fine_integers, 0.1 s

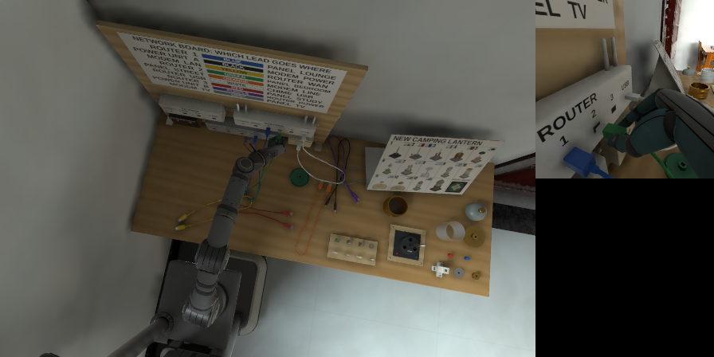R 706 -150 203, 77 3 -64, 10 -99 7, 3, tips 15 30 105, 13 52 106, 6 38 53. Base. Camera 322 -166 1356, 19 2 -98, 18 -98 1
70571,-15013,20315,28197,1818,13192,274,1478,2952,10459,1294,5197,10565,555,3776,5275,0,0,0

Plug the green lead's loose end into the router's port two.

70988,-14997,20281,28203,1820,13193,0,1560,5000,9610,1712,3058,9685,554,3776,5266,0,-2,0
